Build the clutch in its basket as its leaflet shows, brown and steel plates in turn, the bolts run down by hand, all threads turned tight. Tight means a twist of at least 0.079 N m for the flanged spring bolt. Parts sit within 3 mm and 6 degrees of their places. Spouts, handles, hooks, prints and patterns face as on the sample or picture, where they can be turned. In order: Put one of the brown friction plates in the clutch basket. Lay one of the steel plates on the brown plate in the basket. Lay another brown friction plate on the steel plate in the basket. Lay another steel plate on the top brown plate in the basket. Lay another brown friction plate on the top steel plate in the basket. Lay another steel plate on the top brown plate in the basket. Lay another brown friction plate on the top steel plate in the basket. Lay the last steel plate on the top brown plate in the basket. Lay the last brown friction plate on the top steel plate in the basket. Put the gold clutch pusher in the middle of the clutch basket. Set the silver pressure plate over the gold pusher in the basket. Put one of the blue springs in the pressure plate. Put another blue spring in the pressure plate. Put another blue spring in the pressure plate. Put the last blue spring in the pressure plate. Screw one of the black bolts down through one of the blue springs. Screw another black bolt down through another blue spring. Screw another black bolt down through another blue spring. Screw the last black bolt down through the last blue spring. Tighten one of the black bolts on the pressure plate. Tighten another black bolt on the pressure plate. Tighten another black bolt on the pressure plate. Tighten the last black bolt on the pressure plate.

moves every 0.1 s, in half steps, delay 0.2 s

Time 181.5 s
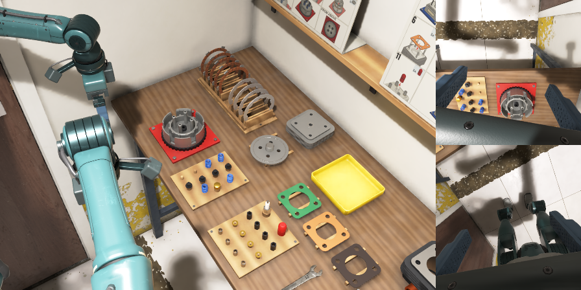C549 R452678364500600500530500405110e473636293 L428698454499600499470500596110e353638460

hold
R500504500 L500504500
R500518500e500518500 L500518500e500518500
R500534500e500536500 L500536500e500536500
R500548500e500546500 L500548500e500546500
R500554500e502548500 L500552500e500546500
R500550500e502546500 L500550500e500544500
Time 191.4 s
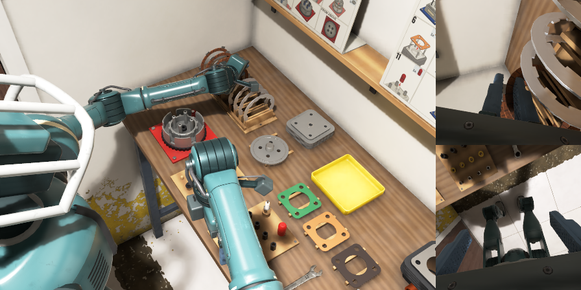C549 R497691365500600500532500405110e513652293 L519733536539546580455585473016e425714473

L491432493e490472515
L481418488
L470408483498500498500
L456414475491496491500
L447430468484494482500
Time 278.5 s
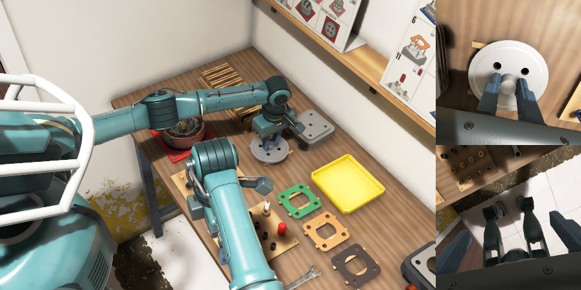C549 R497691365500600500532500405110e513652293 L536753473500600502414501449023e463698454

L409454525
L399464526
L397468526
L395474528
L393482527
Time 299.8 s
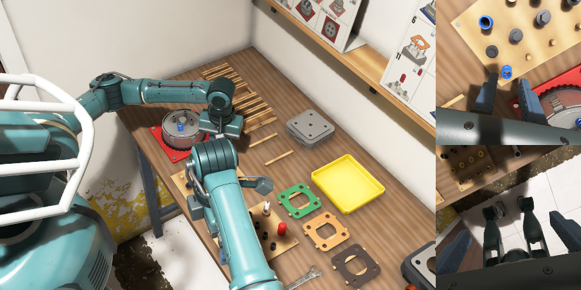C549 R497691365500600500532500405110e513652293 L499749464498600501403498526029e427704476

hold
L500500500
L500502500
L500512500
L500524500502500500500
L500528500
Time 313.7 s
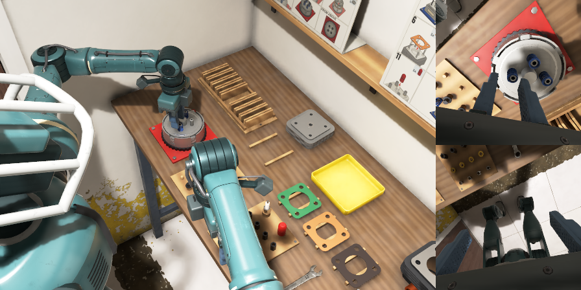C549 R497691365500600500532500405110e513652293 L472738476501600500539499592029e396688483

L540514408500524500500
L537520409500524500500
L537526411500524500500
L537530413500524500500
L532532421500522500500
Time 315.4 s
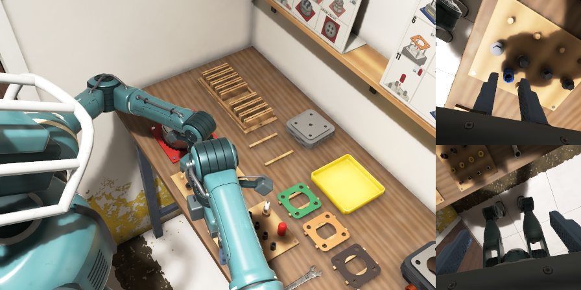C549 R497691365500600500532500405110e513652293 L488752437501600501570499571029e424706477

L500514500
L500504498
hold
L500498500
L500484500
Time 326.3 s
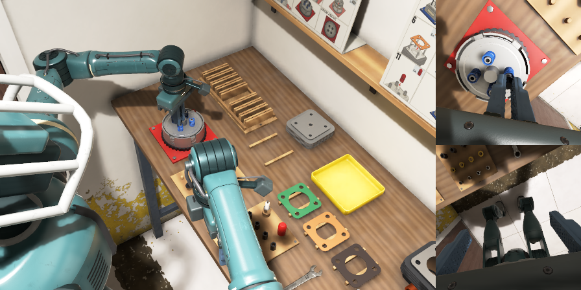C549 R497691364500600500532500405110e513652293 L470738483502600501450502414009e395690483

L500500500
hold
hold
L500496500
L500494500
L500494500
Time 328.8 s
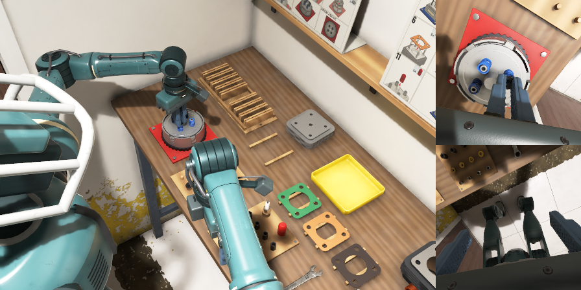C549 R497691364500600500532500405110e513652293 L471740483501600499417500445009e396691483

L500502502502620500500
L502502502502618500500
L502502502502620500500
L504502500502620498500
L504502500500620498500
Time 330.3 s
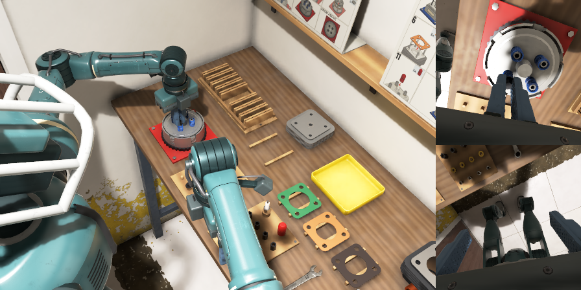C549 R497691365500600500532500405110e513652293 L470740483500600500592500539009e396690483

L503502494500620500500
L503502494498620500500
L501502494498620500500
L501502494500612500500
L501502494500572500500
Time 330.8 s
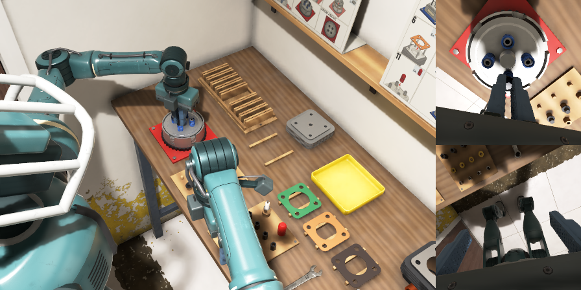C549 R497691365500600500532500405110e513652293 L471740483500600500583500444009e396690483

L498502496498528500500
L498502496
hold
L498502496500498500510
L498502496500498500508
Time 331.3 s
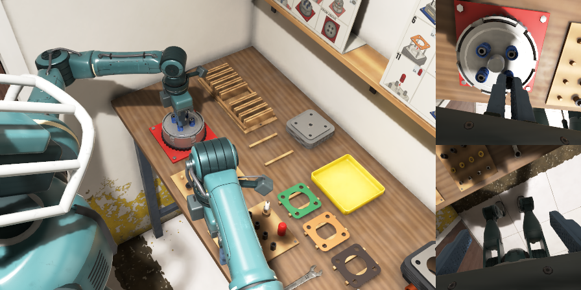C549 R497691365500600500532500405110e513652293 L471740483501600500542499409009e396690483

L498500496498492500500
L500500500498452500500
L500498500498408500500
L500498500498386502500
L500500500498382500500
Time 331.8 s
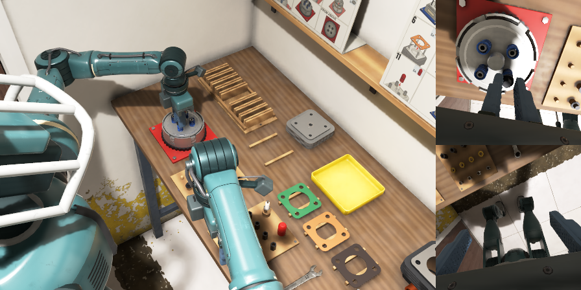C549 R497691365500600500532500405110e513652293 L471740483501600500555499416017e395690483

L500500500500382500500
L500498500500382500500
L500500500498382500500
L500500500498382500500
L500500500498382500500
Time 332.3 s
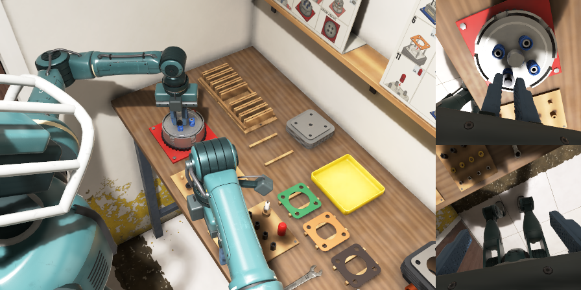C549 R497691365500600500532500405110e513652293 L471740483501600500600499508017e396690483

L500500500498382500500e502496500
L500500500498384502500
L500500500498384500500
L500502500500382500500
L500500500500382500500
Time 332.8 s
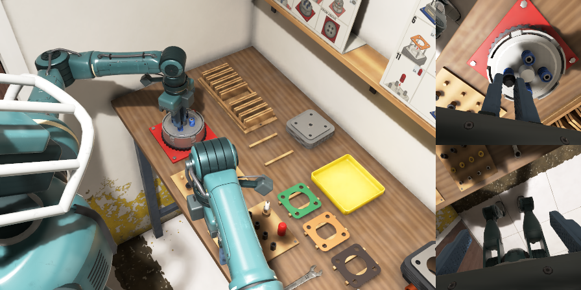C549 R497691365500600500532500405110e513652293 L471740483501600499539501592017e396690483

L500500500498382500500
L500500500498382500500
L500500500498382500500
L500500500498382500500
L500500500498382500500
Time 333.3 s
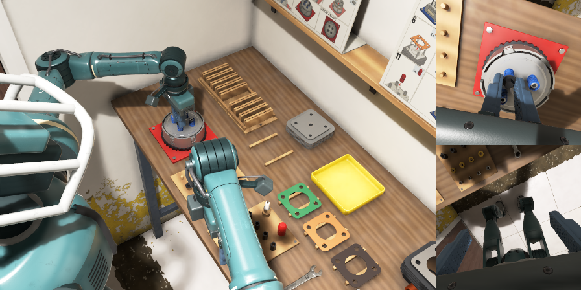C549 R497691365500600500532500405110e513652293 L471740483501600500428501569017e396691483

L500500500498382500500e502496500
L500500500498384500500
L500500500498384500500
L500500500498382502500
L500500500500390502483
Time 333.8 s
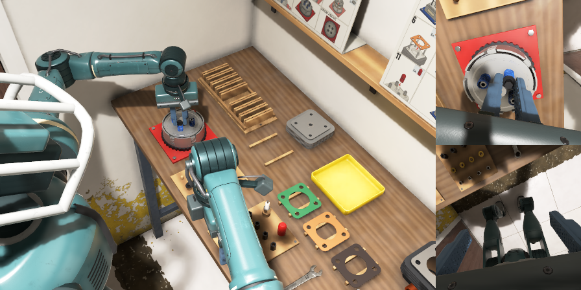C549 R497691365500600500532500405110e513652293 L471740483501600499405501469017e395691483

L500500500500430500500
hold
L500500500500496500500
L500500500500508500500
L500500500500548500500
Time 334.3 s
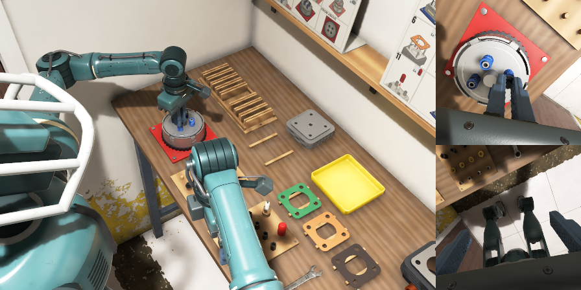C549 R497691365500600500532500405110e513652293 L471740483501600499443500418009e396692483

L500500500500592500500
L500500500502614500500
L500500500502618500500
L500500500502618500500
L502500500500618498500
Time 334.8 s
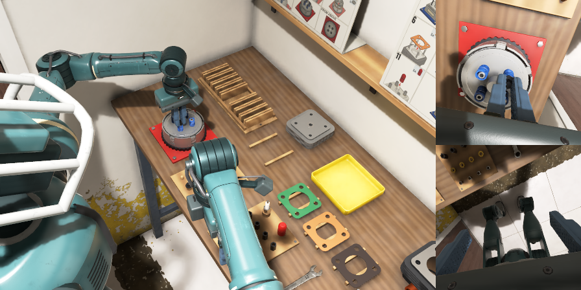C549 R497691365500600500532500405110e513652293 L471740483500600499408500461009e396692483

L502500500500618498500
L502500500502616498500
L504500500502618498500
L504500500502618500500
L504500500500618500500e500492502
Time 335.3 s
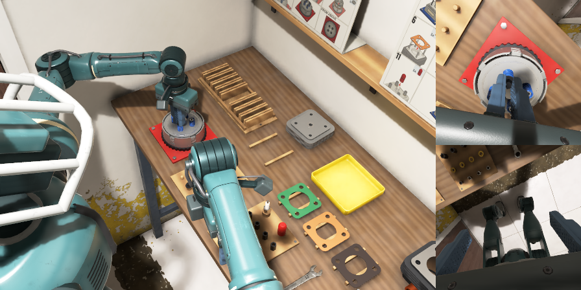C549 R497691365500600500532500405110e513652293 L470740483500600499423501564009e395691483

L504500498500618498500
L504500498500618498500
L504500498500618498500
L504500496500618498500
L504500496500618498500
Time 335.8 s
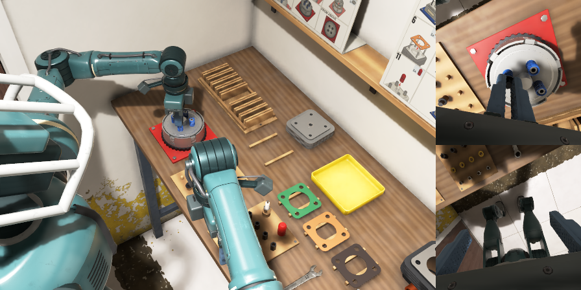C549 R497691365500600500532500405110e513652293 L470740483500600499521501598009e396690483

L504500496500618498500
L505500494500618498500
L505500494500618498500
L503500494500618498500
L503500494500618500500
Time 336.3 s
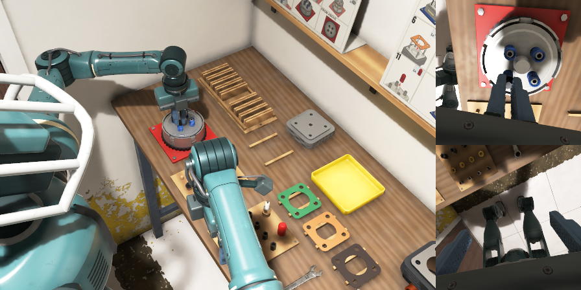C549 R497691365500600500532500405110e513652293 L470740483500600500596500527009e396690483

L503500494500618500500
L501500494500618500500
L501500494500610500500
L500500496500570500500
L500500496498528500500
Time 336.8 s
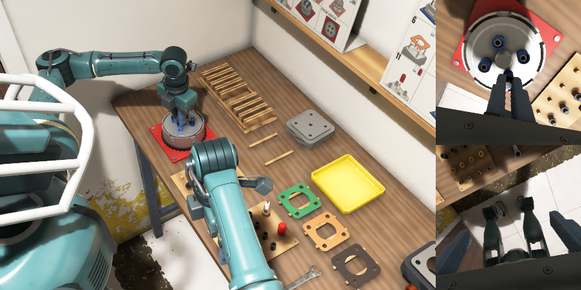C549 R497691365500600500532500405110e513652293 L471740483500600500561500420009e396690483

hold
hold
L500500496500498500510
L500500496500498500508
hold
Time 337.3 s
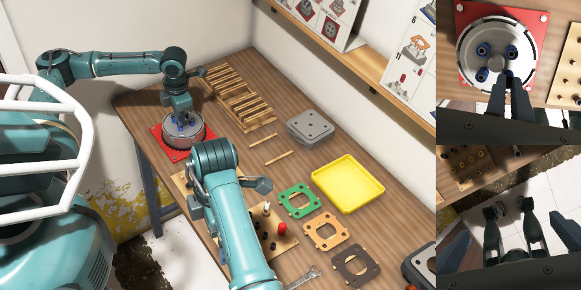C549 R497691365500600500532500405110e513652293 L471740483501600500542499409009e396690483

hold
L500500500498492500500
L500500500498452500500
L500500500500408500500
L498500500500386500500
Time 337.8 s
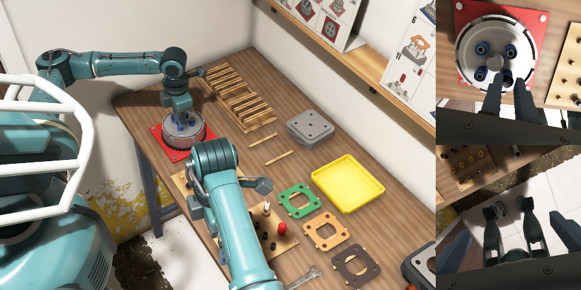C549 R497691365500600500532500405110e513652293 L471740483501600499544499410017e396690483

L498500500498382500500
L500500500498382500500
L500500500498382500500e502496500
L500500500498384502500
L500500500500384500500
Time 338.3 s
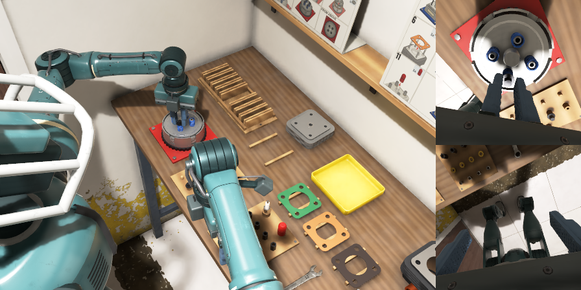C549 R497691365500600500532500405110e513652293 L471740483501600499600499498017e396690483

L500500500500382500500
L500500500498382500500
L500500500498382500500
L500500500498382500500
L500500500498382500500
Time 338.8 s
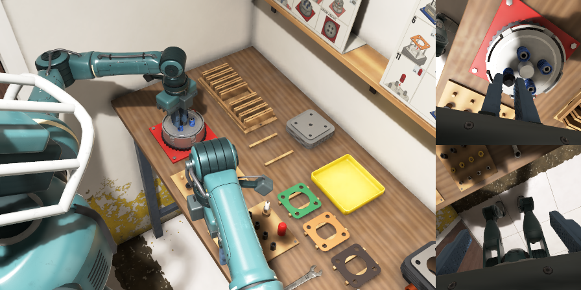C549 R497691365500600500532500405110e513652293 L471740483501600499549500587017e396691483

L500500500498382502500
L500500500498382502500e504498500
L500500500500382500500
L500500500500382500500
L500502500498384500500
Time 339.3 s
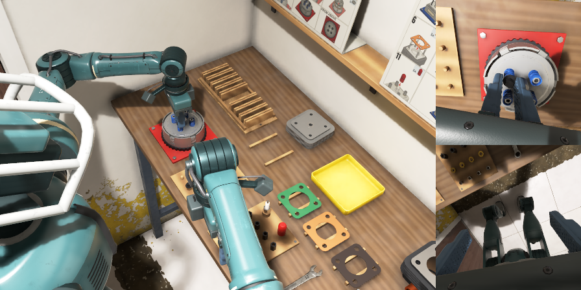C549 R497691365500600500532500405110e513652293 L471740483500600499454501589017e396691483

L500500500498382500500
L500500500498382500500
L500500500498382500500
L500500500500382500500
L500500500500382500500
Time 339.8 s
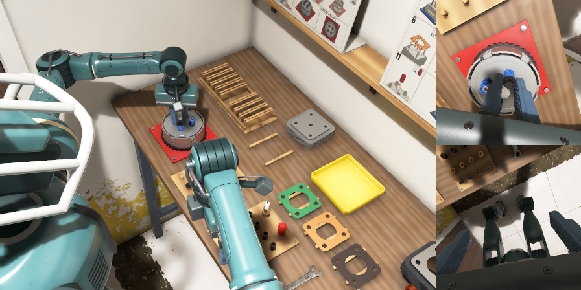C549 R497691365500600500532500405110e513652293 L471740483501600499400501500017e396691483

L500500500498392500483
L500500500498432500500
L500500500500474500500
hold
L500500500500508500500
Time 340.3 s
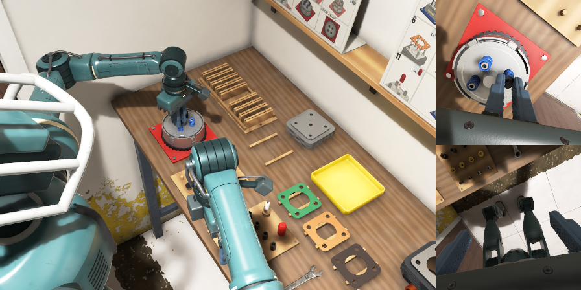C549 R497691365500600500532500405110e513652293 L471740483501600499441500419010e396692483

L500500500500550500500e498490502
L500500500500592500500
L500500500502612500500
L500500500502616500500
L500500500502618500500
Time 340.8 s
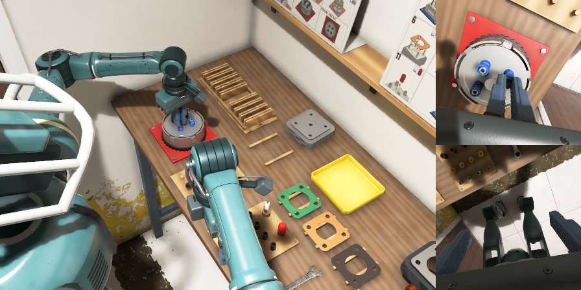C549 R497691365500600500532500405110e513652293 L471740483501600499413500451009e396691483

L502500500502618500500
L502500500502618500500
L502500500500618498500
L502500500500618498500
L504500500500618498500
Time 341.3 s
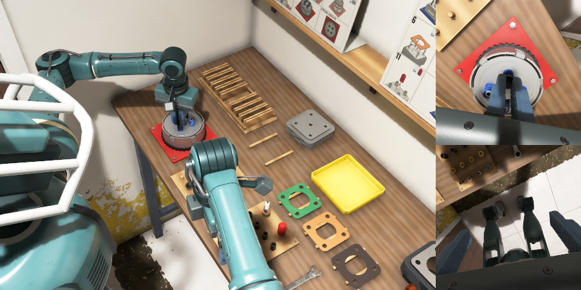C549 R497691365500600500532500405110e513652293 L470740483500600500411500545009e396691483

L504500498502618498500
L504500498502618498500
L504500498500618500500
L504500498500618500500
L504500496500618498500
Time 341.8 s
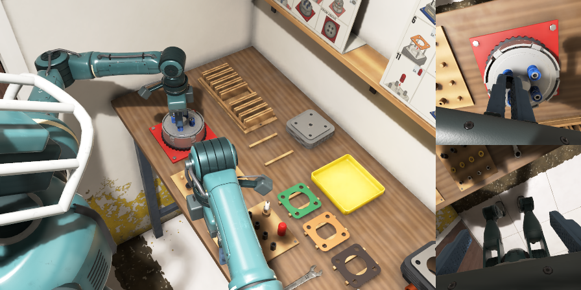C549 R497691365500600500532500405110e513652293 L470740483500600500499500600009e395691483

L504500496500618498500
L504500496500618498500
L504500496500618498500
L502500496500618498500
L503500494500618498500
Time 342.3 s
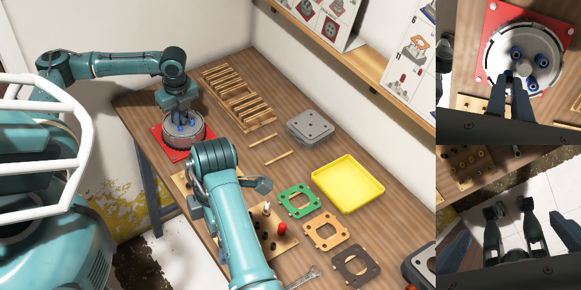C549 R497691365500600500532500405110e513652293 L470740483500600499593500537009e396691483

L503500494500618500500
L503500494500618500500
L500500496500620500500e498490502
L500500496500612498500
L500500496500570500500
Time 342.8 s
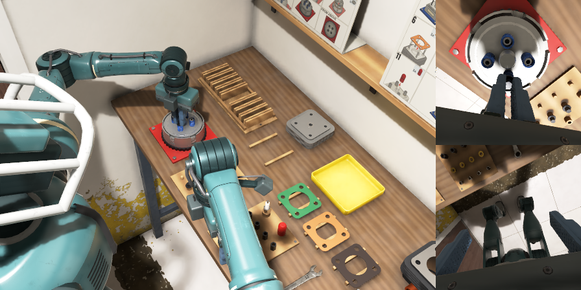C549 R497691365500600500532500405110e513652293 L471740483500600500583500444009e396691483

hold
hold
L500500496498500500500
hold
hold
L500500496500500500510
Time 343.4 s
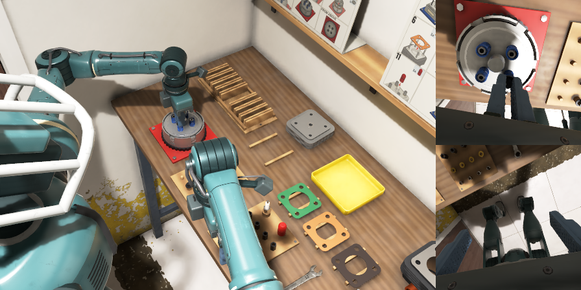C549 R497691365500600500532500405110e513652293 L471740483500600500542500409009e396690483

L500500496500500500508
hold
L500500500498498500500
L500500500498490500500
L500500500500450500500
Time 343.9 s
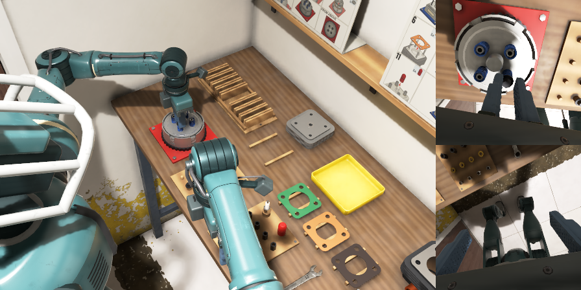C549 R497691365500600500532500405110e513652293 L471740483500600499542499409017e396690483

L500500502500408500500
L500500500498388500500
L500500500498384500500
L500500500500382500500
L500500500500382500500
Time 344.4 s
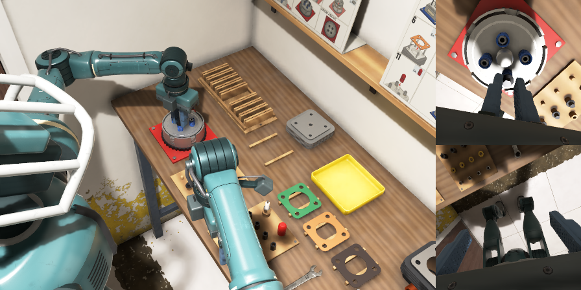C549 R497691365500600500532500405110e513652293 L471740483501600499594499465017e396690483

L500500500498382500500
L500500500498382500500
L500500500498382500500
L500500500498382502500
L500500500498382502500
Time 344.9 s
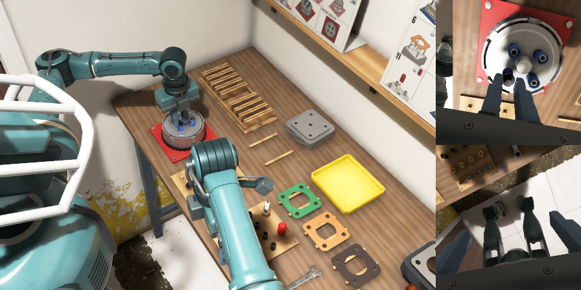C549 R497691365500600500532500405110e513652293 L471740483501600499581500559017e396690483

L500500500500382500500
L500500500500384500500
L500500500498384500500
L500500500498382500500
L500500500498382500500e502496500
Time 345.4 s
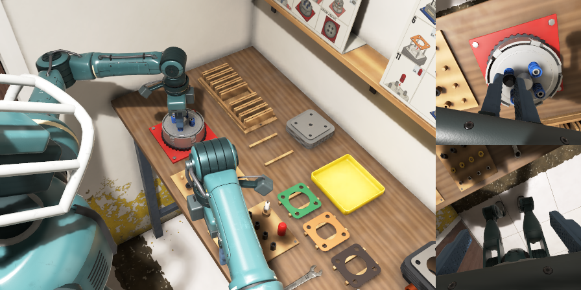C549 R497691365500600500532500405110e513652293 L471740483501600500486501599017e396691483

L500500500498382500500
L500500500500382500500
L498502500500382502500
L500500500498382500500
L500500500498382500500
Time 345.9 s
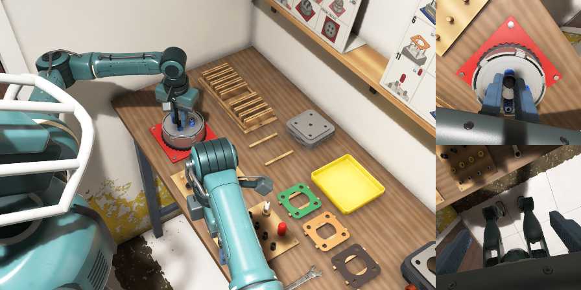C549 R497691365500600500532500405110e513652293 L471741483500600500402500522017e396691483

L500500500498382500500
L500500500500382500500
L500500500500392500483
L500500500500432500500e502496500
L500500500500474500500
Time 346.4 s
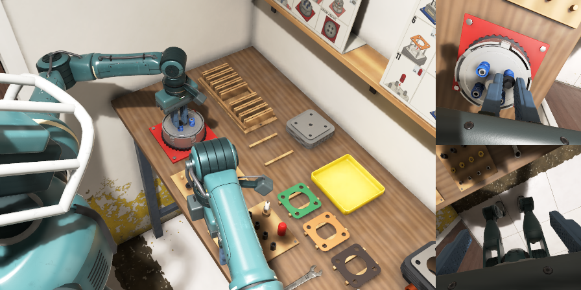C549 R497691365500600500532500405110e513652293 L471740483500600500427500431017e396692483

hold
L500500500500508500500
L500500500500550500500
L500500500500592500500
L500500500500612500500
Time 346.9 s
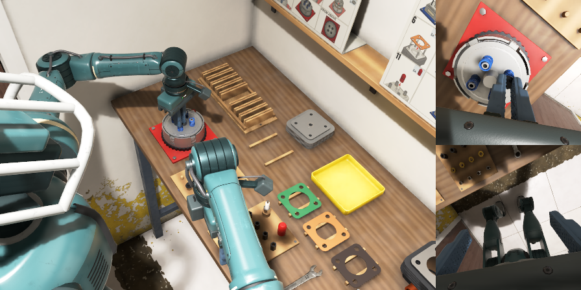C549 R497691365500600500532500405110e513652293 L471740483500600500438500422009e396692483

L500500500500618500500
L500500500502618500500
L502500500502618498500
L502500500502618498500
L502500500500618500500
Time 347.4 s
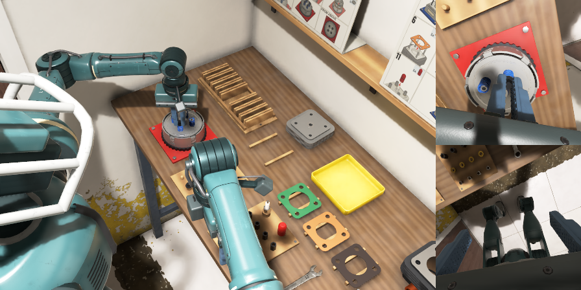C549 R497691365500600500532500405110e513652293 L470741483500600499403500525009e396691483

L504500500500618500500
L504500500502618498500
L504500500502618498500
L504500498500618498500
L504500498500618498500
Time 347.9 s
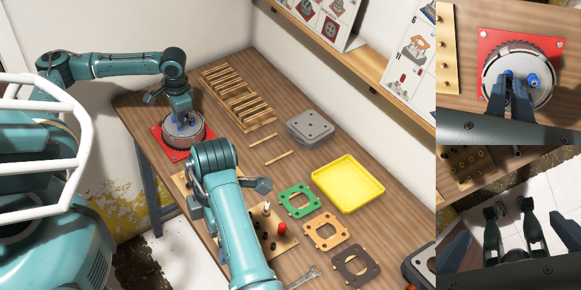C549 R497691365500600500532500405110e513652293 L470741483500600500467500595009e396691483

L504500498500618498500
L504500496500618498500
L504500496500618498500
L504500496500618498500
L505500494500618498500e500492502
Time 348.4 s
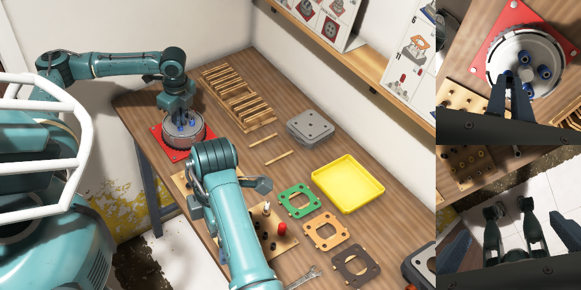C549 R497691365500600500532500405110e513652293 L470741483500600499576500565009e395691483

L505500494500618498500
L503500494500618500500
L503500494500618500500
L503500494500618498500
L501500494500618498500
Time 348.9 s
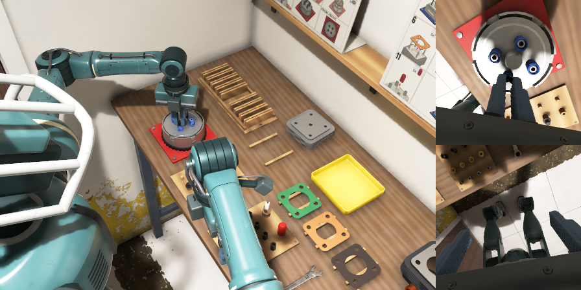C549 R497691365500600500532500405110e513652293 L471741483500600500593500463009e396690483

L501500494500612500500
L500500496500570500500
L500500496500526500500
hold
hold
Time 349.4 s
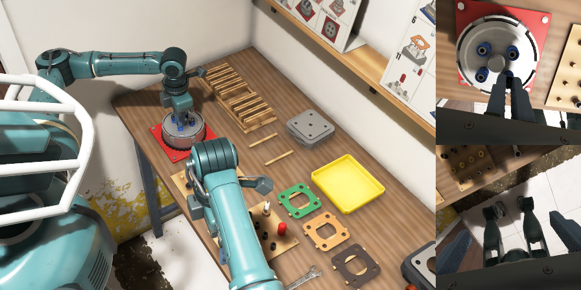C549 R497691365500600500532500405110e513652293 L471741483501600500542500409009e396690483

L500500496498500500510
L500500496498500500508
hold
hold
L498500500500492500500
